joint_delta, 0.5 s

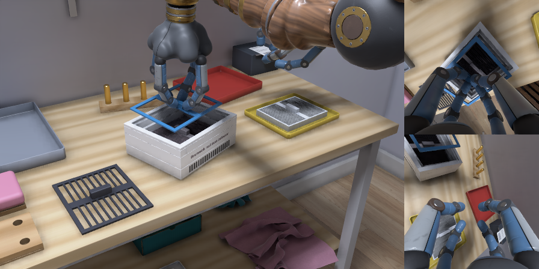R joints 74 -43 -41 115 16 -53 15, 566 -150 186, 72 13 -68, 29 -95 12, 50, tips 0 -35 179, 35 0 178, 0 35 179, -35 0 179. L joints 10 12 -25 88 5 -93 105, 637 131 139, 9 -2 -100, -2 -100 2, 6, tips 0 11 178, 27 0 178, 0 -14 178, -27 0 178. Torso joints 605. Base. Camera 59 787 544, 53 -69 -49, -79 -62 0

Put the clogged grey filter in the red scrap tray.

R578438426434471491585499t500500500m500500499r500500499 L595344559682444650341494t500482488i473500485m500528481r527500485 B500500500
